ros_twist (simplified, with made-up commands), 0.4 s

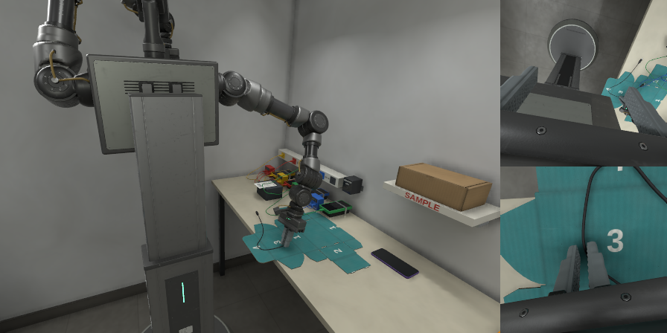R -125 -427 23, -4 29 -96, 99 15 0, 11. L 260 -58 639, 0 0 -100, 0 -100 0, 110. Base. Camera -855 106 653, 85 -42 -32, -44 -90 3

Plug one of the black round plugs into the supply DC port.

right_twist: {linear: {x: 0.002, y: -0.001, z: 0.022}, angular: {x: 0.00, y: 0.00, z: -0.02}}
right_gripper: {position: 0.018}
left_twist: {linear: {x: 0.000, y: 0.000, z: 0.000}, angular: {x: 0.00, y: 0.00, z: 0.00}}
left_gripper: {position: 0.110}
cmd_vel: {linear: {x: 0.000, y: 0.000}, angular: {z: 0.000}}
